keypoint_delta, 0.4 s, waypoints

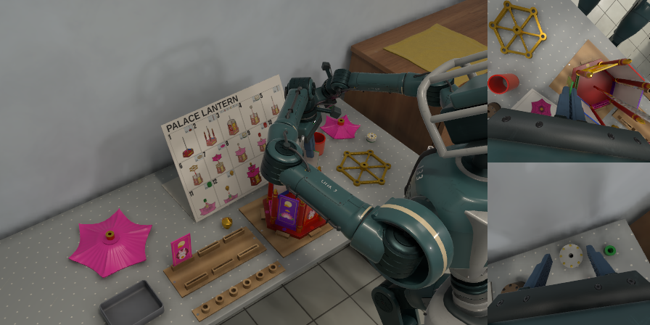R 268 1134 1532, -29 81 51, 88 1 48, 66. L 208 1018 1142, 21 97 -11, -45 0 -89, 2. Base. Camera 1175, 1 68 73, 100 -2 0

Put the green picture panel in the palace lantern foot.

R499500500502501500502500499 L489513464504500506499500498 B499500500
